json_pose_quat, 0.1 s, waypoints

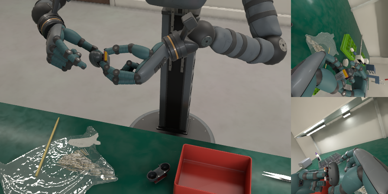R 478 -121 235, 16 92 -36, 95 -5 31, 51, tips 15 2 124, 15 92 125, 6 44 74, -10 40 66, -21 39 59. L 472 -80 235, 2 -100 6, -79 2 61, 17, tips 15 -29 124, 24 -61 126, 6 -62 125, -10 -42 56, -22 -42 51. Camera 1031 161 651, -72 -20 -66, -26 97 -1
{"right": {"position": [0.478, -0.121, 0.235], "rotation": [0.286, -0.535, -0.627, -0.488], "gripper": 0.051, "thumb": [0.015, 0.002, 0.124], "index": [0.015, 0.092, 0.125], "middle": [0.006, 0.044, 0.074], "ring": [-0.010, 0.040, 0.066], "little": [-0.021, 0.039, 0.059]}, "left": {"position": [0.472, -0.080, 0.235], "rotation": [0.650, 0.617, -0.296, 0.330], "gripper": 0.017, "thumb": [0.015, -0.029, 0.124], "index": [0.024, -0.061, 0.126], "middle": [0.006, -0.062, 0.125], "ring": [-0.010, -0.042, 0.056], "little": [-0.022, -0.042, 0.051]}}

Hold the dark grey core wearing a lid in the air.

{"right": {"position": [0.478, -0.122, 0.237], "rotation": [0.310, -0.547, -0.613, -0.479], "index": [0.015, 0.091, 0.125], "ring": [-0.010, 0.041, 0.065]}, "left": {"position": [0.472, -0.080, 0.234], "rotation": [0.651, 0.567, -0.336, 0.378], "gripper": 0.002, "thumb": [0.016, -0.038, 0.122], "index": [0.023, -0.056, 0.124], "middle": [0.006, -0.058, 0.123], "little": [-0.021, -0.041, 0.051]}}
